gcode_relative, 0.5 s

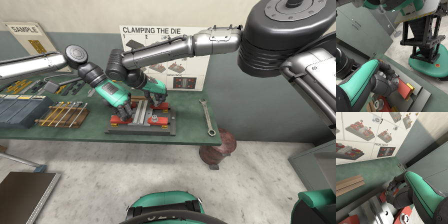R 500 9 84, 0 0 -100, 40 -92 0, 14, tips 16 32 124, 24 60 125, 6 62 125, -10 41 62, -21 40 56. L 429 141 83, 1 -1 -100, 52 86 -1, 12, tips 17 -32 124, 24 -58 125, 6 -60 125, -10 -43 56, -22 -42 51. Base. Camera 143 -7 428, 64 -7 -76, -9 -100 1

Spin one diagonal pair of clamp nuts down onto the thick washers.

T1 G91 G1 X-0.2 Y0.6 Z-0.2 A0.0 B0.0 C-1.0 S0.0
T1 M100 (thumb) -0.8 -0.5 0.1
T1 M100 (index) 0.2 -1.3 -0.4
T1 M100 (middle) 0.0 -1.7 -0.7
T1 M100 (ring) -0.4 0.9 -4.0
T1 M100 (little) -0.7 1.1 -3.5
T2 G91 G1 X0.0 Y0.0 Z0.0 A0.0 B0.2 C-0.9 S0.1
T2 M100 (thumb) -0.3 7.0 1.6
T2 M100 (index) -0.4 -2.5 0.9
T2 M100 (middle) 0.3 -4.0 1.9
T2 M100 (ring) -0.2 0.9 4.8
T2 M100 (little) 0.5 1.5 3.5
